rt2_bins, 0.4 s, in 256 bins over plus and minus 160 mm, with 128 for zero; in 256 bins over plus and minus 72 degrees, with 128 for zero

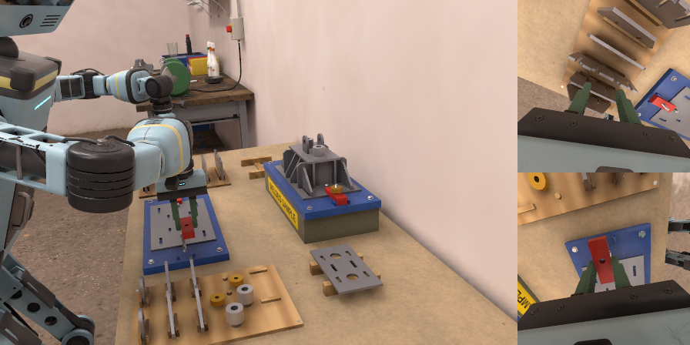R 438 -171 89, 0 0 -100, -100 1 0, 28. L 427 382 128, 0 -1 -100, 26 -96 1, 46. Base. Camera 411 -1134 536, 20 92 -33, 97 -24 -7

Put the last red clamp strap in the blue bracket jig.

0 120 141 117 128 128 128 255 128 128 128 128 128 128 149 128 128 128
